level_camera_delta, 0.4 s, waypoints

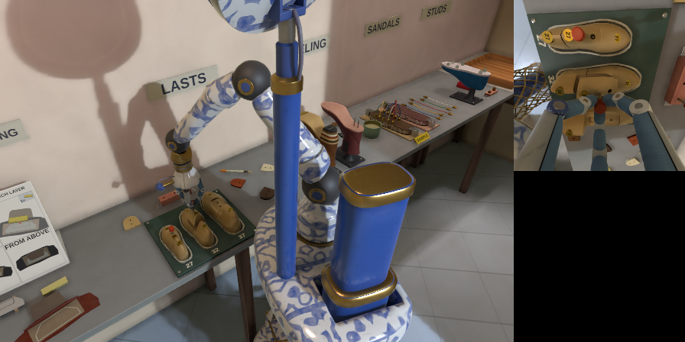R -261 789 894, 1 100 -1, -6 1 100, 11, tips 0 -12 145, 12 7 146, -12 7 145. Base. Camera 922, -3 59 80, 100 5 0

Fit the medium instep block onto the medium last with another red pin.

R505513492499502500505t500522486i470483475m529486479 B500500500
